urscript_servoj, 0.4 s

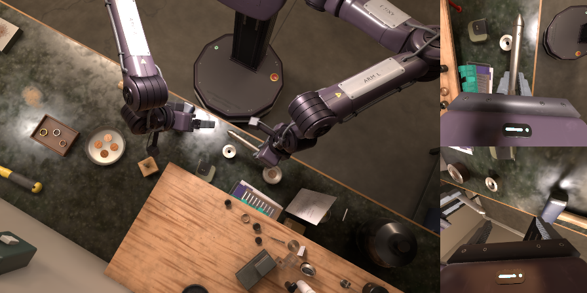R joints 112 -2 -118 56 -63 69 -36, 511 83 115, -43 41 -81, 12 -86 -50, 98. L joints 130 63 -123 105 -73 23 -142, 498 285 96, 14 -24 -96, -99 6 -16, 18. Torso joints 677. Camera 682 252 949, -16 -9 -98, -48 87 0
servoj([1.9532, -0.0266, -2.0667, 0.9728, -1.1050, 1.2091, -0.6234]) # right
rq_move(29) # right
servoj([2.2680, 1.0933, -2.1484, 1.8297, -1.2671, 0.3934, -2.4719]) # left
rq_move(214) # left
set_torso([0.677])

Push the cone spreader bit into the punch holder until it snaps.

servoj([1.9648, 0.0813, -1.9255, 1.1895, -1.2229, 0.8365, -0.0167]) # right
rq_move(0) # right
servoj([2.1859, 1.0198, -2.2006, 1.8109, -1.3180, 0.3665, -2.3991]) # left
rq_move(255) # left
